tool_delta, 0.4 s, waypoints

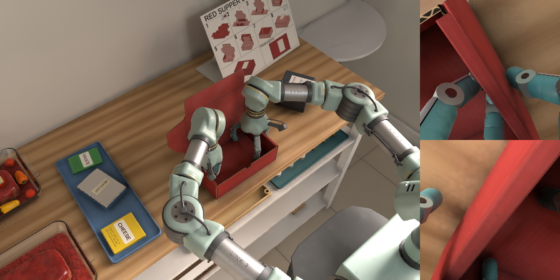R 130 1035 817, 0 100 0, -78 0 -62, 100, tips 0 -58 147, 50 29 147, -50 29 146. L -24 1025 681, -4 100 -4, -78 -6 -63, 8, tips 0 24 143, 5 4 147, -4 4 147. Base. Camera 1058, -1 78 63, 100 1 0

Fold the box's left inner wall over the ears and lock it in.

R479500500499499502501t500500500i500500500m500500500 L476499500500499502528t500482493i464513469m535514468 B500500500
